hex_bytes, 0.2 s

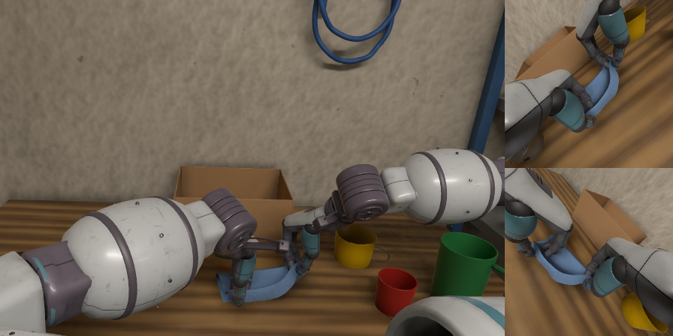R 138 518 777, 0 100 1, -58 -1 82, 1, tips 22 51 151, 30 71 153, 6 74 153. L 13 543 712, 1 100 0, -11 0 -99, 18, tips 22 -38 154, 30 -78 155, 6 -77 155. Camera 1447, 2 35 93, 100 -7 0

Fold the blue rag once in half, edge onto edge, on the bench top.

800800800800800800FFF800800800800800800800800800800800800800800800DD08008008008008137FF7FF814803
